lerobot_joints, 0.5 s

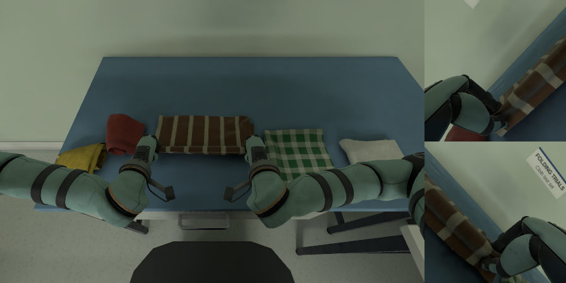R joints 56 45 -82 136 26 -127 140, 427 -99 830, 50 -1 -87, 87 0 50, 0, tips 11 28 105, 18 40 105, 4 41 106. L joints 62 58 -91 140 22 -117 145, 429 152 829, 50 -1 -87, -87 0 -50, 0, tips 11 -29 105, 18 -39 105, 2 -40 106. Torso joints 194. Base. Head 0 48. Camera 166 0 1298, 52 0 -86, 0 -100 0
{"right_j1.pos": 55.9, "right_j2.pos": 45.2, "right_j3.pos": -82.3, "right_j4.pos": 135.9, "right_j5.pos": 26.5, "right_j6.pos": -126.8, "right_j7.pos": 139.7, "right_grip.pos": 0, "right_thumb_x.pos": 11.5, "right_thumb_y.pos": 28.4, "right_thumb_z.pos": 104.9, "right_index_x.pos": 17.9, "right_index_y.pos": 40.4, "right_index_z.pos": 104.9, "right_middle_x.pos": 4.2, "right_middle_y.pos": 40.9, "right_middle_z.pos": 105.8, "left_j1.pos": 61.8, "left_j2.pos": 58.3, "left_j3.pos": -91.3, "left_j4.pos": 140.0, "left_j5.pos": 21.5, "left_j6.pos": -117.0, "left_j7.pos": 144.6, "left_grip.pos": 0, "left_thumb_x.pos": 11.1, "left_thumb_y.pos": -29.5, "left_thumb_z.pos": 105.0, "left_index_x.pos": 18.0, "left_index_y.pos": -39.4, "left_index_z.pos": 104.6, "left_middle_x.pos": 2.5, "left_middle_y.pos": -40.4, "left_middle_z.pos": 106.1, "t1.pos": 194.2, "forward.pos": 0.0, "left.pos": 0.0, "turn_left.pos": 0.0, "pan.pos": 0.0, "tilt.pos": 48.0}

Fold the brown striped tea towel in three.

{"right_j1.pos": 55.0, "right_j2.pos": 45.0, "right_j3.pos": -81.7, "right_j4.pos": 136.8, "right_j5.pos": 27.3, "right_j6.pos": -127.7, "right_j7.pos": 139.5, "right_grip.pos": 41, "right_thumb_x.pos": 12.8, "right_thumb_y.pos": 14.7, "right_thumb_z.pos": 104.3, "right_index_x.pos": 18.0, "right_index_y.pos": 63.4, "right_index_z.pos": 105.2, "right_middle_x.pos": 3.7, "right_middle_y.pos": 63.0, "right_middle_z.pos": 105.7, "left_j1.pos": 61.3, "left_j2.pos": 58.3, "left_j3.pos": -90.9, "left_j4.pos": 140.8, "left_j5.pos": 22.5, "left_j6.pos": -117.9, "left_j7.pos": 144.3, "left_grip.pos": 40, "left_thumb_x.pos": 13.0, "left_thumb_y.pos": -14.5, "left_thumb_z.pos": 104.2, "left_index_x.pos": 18.0, "left_index_y.pos": -61.9, "left_index_z.pos": 105.0, "left_middle_x.pos": 3.3, "left_middle_y.pos": -63.3, "left_middle_z.pos": 104.9, "t1.pos": 194.3, "forward.pos": 0.0, "left.pos": 0.1, "turn_left.pos": 0.0, "pan.pos": 0.0, "tilt.pos": 47.9}
